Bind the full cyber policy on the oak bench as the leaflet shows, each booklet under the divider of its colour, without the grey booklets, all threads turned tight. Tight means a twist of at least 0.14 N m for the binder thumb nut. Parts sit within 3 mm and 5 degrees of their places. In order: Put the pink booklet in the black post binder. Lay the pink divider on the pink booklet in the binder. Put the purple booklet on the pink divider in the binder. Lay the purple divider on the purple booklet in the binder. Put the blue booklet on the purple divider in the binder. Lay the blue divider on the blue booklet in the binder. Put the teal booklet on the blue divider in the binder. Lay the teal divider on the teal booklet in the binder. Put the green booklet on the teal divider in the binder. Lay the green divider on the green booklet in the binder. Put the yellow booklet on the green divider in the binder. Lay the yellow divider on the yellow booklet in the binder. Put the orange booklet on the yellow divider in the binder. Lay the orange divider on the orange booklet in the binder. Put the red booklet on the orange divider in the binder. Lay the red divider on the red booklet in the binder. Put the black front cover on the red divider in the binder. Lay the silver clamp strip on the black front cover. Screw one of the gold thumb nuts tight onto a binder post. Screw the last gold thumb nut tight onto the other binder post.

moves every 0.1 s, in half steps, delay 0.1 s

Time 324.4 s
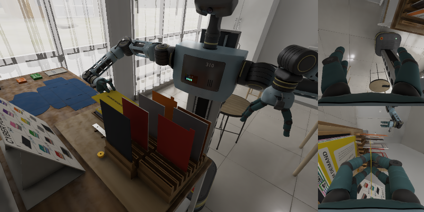C533 R440611451575504434505400499000t519495629i519506630m481506630r481495631e454565515 L596585361500600500415500553112t519566631i519434631m481434631r481566631e665560372

R504510502
R504502500500500500500
hold
R502498500
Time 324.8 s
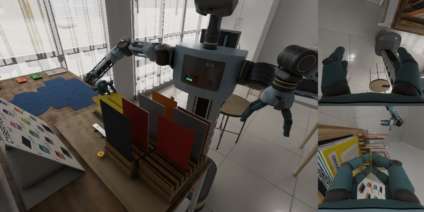C533 R440614451574504433503400497000t519495629i519506630m481506630r481495631e454565515 L596585361500600500415500553112t519566631i519434631m481434631r481566631e665560372

hold
R500502508
R499506518504500502500
R499512526506500504500
R498514530508502506500
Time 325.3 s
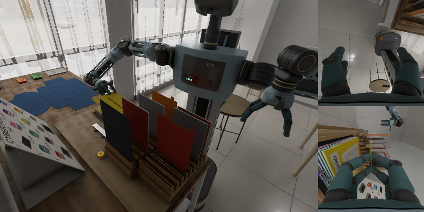C533 R440614452574504433503400497000t519495629i519506630m481506630r481495631e454565515 L596585361500600500415500553112t519566631i519434631m481434631r481566631e665560372

R499512526506502504500
R499508518
R500518508
R502542502t500520488r500534474
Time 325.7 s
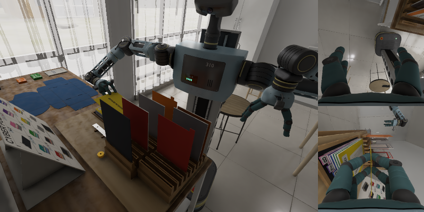C533 R439617457573509433505400493000t519495629i519506630m481506630r481495631e455565516 L596585361500600500415500553112t519566631i519434631m481434631r481566631e665560372

R502550500
R502536500
R502514500502500502500
hold
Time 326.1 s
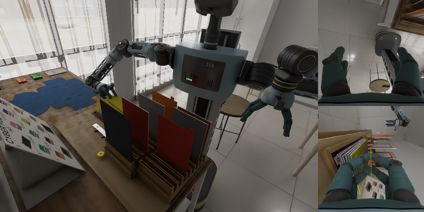C533 R439624457574508433505400493000t519495629i519505630m481506630r481495630e452567511 L596585361500600500415500553112t519566631i519434631m481434631r481566631e665560372

hold
hold
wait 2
R502498498
hold
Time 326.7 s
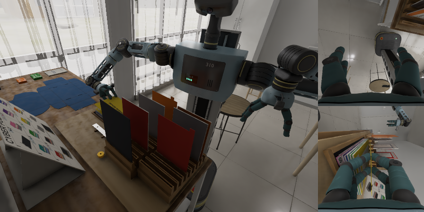C533 R439624457573510433506400492000t519495629i519505630m481506630r481495630e452567512 L596585361500600500415500553112t519566631i519434631m481434631r481566631e665560372

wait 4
R504500500500500502500
R504500500502500502500
hold
hold
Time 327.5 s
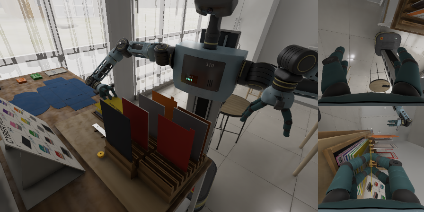C533 R439624457573511433507401491000t519495629i519505630m481506630r481495630e452567512 L596585361500600500415500553112t519566631i519434631m481434631r481566631e665560372

hold
Rt500510495i500482490m500482490r500519489
Rt499500500i500501500m500499500r500500501
Rt500498500i500502500m500502500r500498500
Rt500497500i500503500m500503500r500497500
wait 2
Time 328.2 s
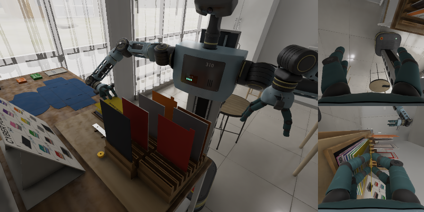C533 R439624457573511433507401491000t518492630i519508631m481508631r481492631e452567512 L596585361500600500415500553112t519566631i519434631m481434631r481566631e665560372

hold
Rt500501500
R502498502502500504500
R502498500506500508500
R502498500511500515500
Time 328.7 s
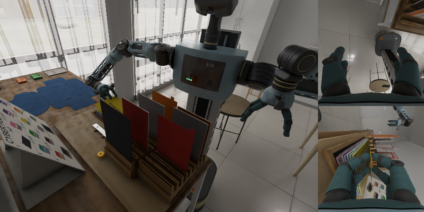C533 R439624457573512433507401491002t518491630i519509631m481509631r481491631e452566512 L596585361500600500415500553112t519566631i519434631m481434631r481566631e665560372

R504498498519500523500
R504496498526498531500
R506496498530498536500e539478548
R504496500530498536500
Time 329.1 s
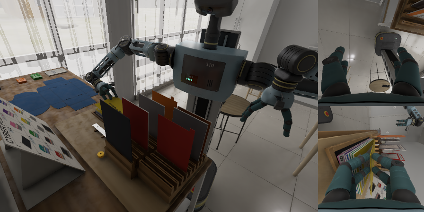C533 R440625456571527435519404481001t518492630i519509631m481510631r481491631e456564517 L596585361500600500415500553112t519566631i519434631m481434631r481566631e665560372

R500496502528500536500
R489496509522500529500
R477498523515500521500
R466494532509500511500
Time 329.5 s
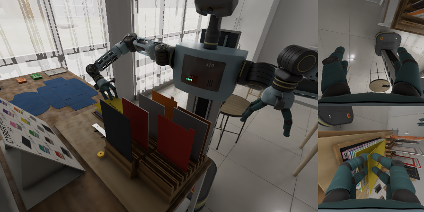C533 R439625457563552443539415465002t518492630i519510631m481510631r481491631e462560524 L596585361500600500415500553112t519566631i519434631m481434631r481566631e665560372

R460484538
R473468525502494506500
R496446504499486512500t500498500i500501500m500501500r500498500
R525432479499476520500t500497501i500502500m500502500r500497500e519492517
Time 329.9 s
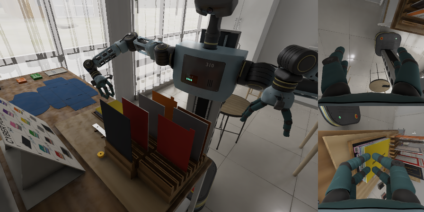C533 R433623462561558446543418462002t518492630i519510631m481510631r481491631e462559524 L596585361500600500415500553112t519566631i519434631m481434631r481566631e665560372

R550426459498468528500e521496519
R565426445498460534500t500498501
R571428440496458536500
R571430438496456536500
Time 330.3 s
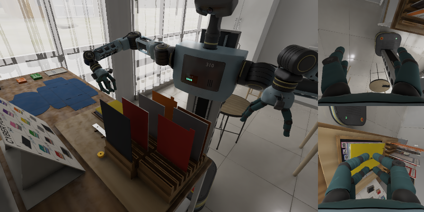C533 R439611457560567456562427471006t518489631i519511631m481511631r481488631e465558527 L596585361500600500415500553112t519566631i519434631m481434631r481566631e665560372

R571430438496456536500
R573430438496454536500
R573430438496456536500
R573430438496456536500
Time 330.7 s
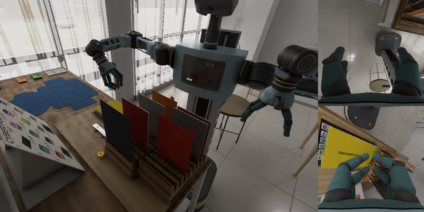C533 R451599446552580471582443492007t518489631i519512631m481512631r481488631e464557526 L596585361500600500415500553112t519566631i519434631m481434631r481566631e665560372

R573430438496456536500
R573432440498456536500
R573432440498456536500
R573432440496456536500
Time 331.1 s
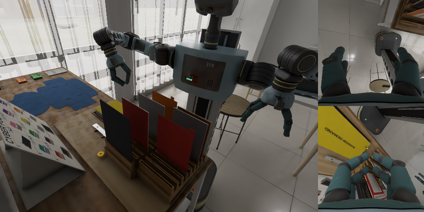C533 R464587435539591482592464516007t518489631i519512631m481512631r481488631e456558517 L596585361500600500415500553112t519566631i519434631m481434631r481566631e665560372

R573432438496456536500
R578436436496456534500e447490339
R584444430498460532500e463472332
R594460423498464528500e487448337
